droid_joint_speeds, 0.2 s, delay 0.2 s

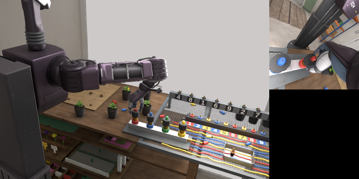R joints 93 43 -122 81 131 -81 -127, 425 -209 116, 0 0 -100, -88 48 0, 28, tips 12 11 104, 13 67 105, 6 37 62, -9 34 55, -18 33 50. Torso joints 760. Base. Camera -481 -747 773, 76 46 -45, 54 -84 5

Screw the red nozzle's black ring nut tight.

[0.00, 0.00, 0.00, 0.00, 0.00, 0.00, 0.00, 0.72, 0.001, 0.024, 0.000, 0.000, -0.024, 0.000, 0.000, 0.000, 0.000, 0.000, 0.000, 0.000, 0.000, 0.000, 0.000, 0.000, 0.000, 0.000, 0.00]
